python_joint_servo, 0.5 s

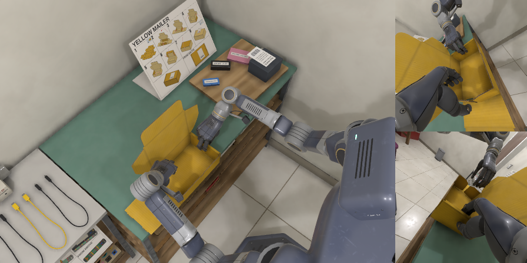R joints 25 45 -35 52 74 -87 -88, 550 -131 831, 3 22 -97, 3 97 22, 3, tips 15 44 121, 22 62 124, 5 62 123, -10 43 56, -22 42 51. L joints 11 39 -17 74 45 -91 -65, 554 101 889, 10 0 -99, -24 97 -3, 64, tips 15 -7 124, 21 -86 126, 4 -87 125, -12 -87 122, -28 -89 109. Torso joints 589. Base. Camera 148 424 2039, 33 -41 -85, -78 -63 0
right.servo_j([0.438, 0.780, -0.611, 0.907, 1.284, -1.516, -1.535])
right.gripper.move(0.003)
right.move_thumb(0.015, 0.044, 0.121)
right.move_index(0.022, 0.062, 0.124)
right.move_middle(0.005, 0.062, 0.123)
right.move_ring(-0.010, 0.043, 0.056)
right.move_little(-0.022, 0.042, 0.051)
left.servo_j([0.193, 0.682, -0.290, 1.292, 0.790, -1.588, -1.128])
left.gripper.move(0.064)
left.move_thumb(0.015, -0.007, 0.124)
left.move_index(0.021, -0.086, 0.126)
left.move_middle(0.004, -0.087, 0.125)
left.move_ring(-0.012, -0.087, 0.122)
left.move_little(-0.028, -0.089, 0.109)
torso.move(0.589)
base.move(0.000, 0.000, 0.000)

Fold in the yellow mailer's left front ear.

right.servo_j([0.422, 0.785, -0.616, 0.864, 1.279, -1.506, -1.542])
right.gripper.move(0.000)
right.move_thumb(0.021, 0.076, 0.101)
right.move_index(0.021, 0.043, 0.117)
right.move_middle(0.005, 0.047, 0.116)
left.servo_j([0.211, 0.376, -0.231, 1.720, 0.483, -1.434, -0.593])
left.move_thumb(0.015, -0.006, 0.124)
left.move_middle(0.004, -0.086, 0.125)
left.move_ring(-0.012, -0.087, 0.121)
left.move_little(-0.028, -0.088, 0.110)
